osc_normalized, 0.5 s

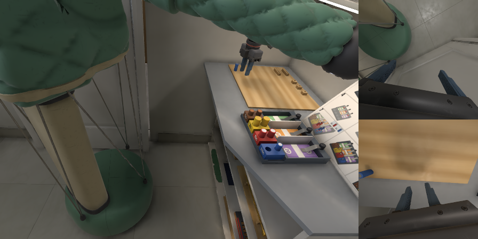R 630 -417 872, 0 1 -100, -54 -84 0, 34. L 14 352 656, 0 0 -100, 0 100 0, 110. Base. Camera -295 -707 1306, 61 44 -65, 63 -77 7

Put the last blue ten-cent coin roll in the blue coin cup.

[0.576, 0.409, -0.033, 0.000, 0.000, 0.000, 0.38, 0.000, 0.000, 0.000, 0.000, 0.000, 0.000, -1.00, 0.000, 0.000, 0.000]
